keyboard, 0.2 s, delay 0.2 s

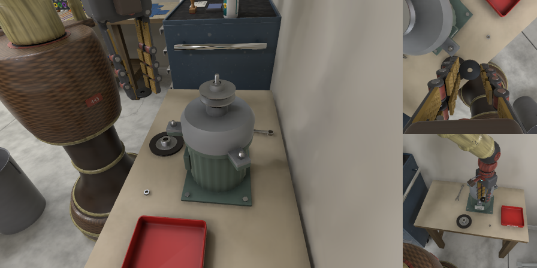R -129 196 376, 1 100 -1, -78 0 -63, 33. Camera 1191, -4 66 75, 100 6 0

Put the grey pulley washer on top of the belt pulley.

> d45 r10 x5
